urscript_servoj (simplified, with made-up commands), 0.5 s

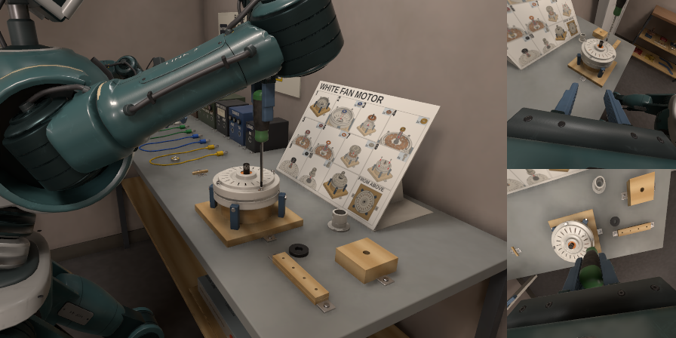R joints 117 28 -92 99 -65 97 -108, 413 -83 266, 1 0 -100, -1 -100 0, 29. L joints 93 104 -90 137 -50 48 -48, 324 230 193, 33 -77 -55, -92 -40 1, 48. Torso joints 322. Base. Camera 50 -731 436, 44 82 -36, 88 -47 0
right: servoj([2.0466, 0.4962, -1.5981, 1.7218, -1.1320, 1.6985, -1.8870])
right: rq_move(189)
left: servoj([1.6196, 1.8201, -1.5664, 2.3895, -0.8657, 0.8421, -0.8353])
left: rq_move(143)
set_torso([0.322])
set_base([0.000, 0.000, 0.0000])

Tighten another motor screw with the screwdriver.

right: servoj([2.1753, 0.4904, -1.7702, 1.7291, -1.0326, 1.5885, -0.7604])
right: rq_move(252)
left: servoj([1.6180, 1.8190, -1.5692, 2.3887, -0.8670, 0.8396, -0.8379])
set_torso([0.323])
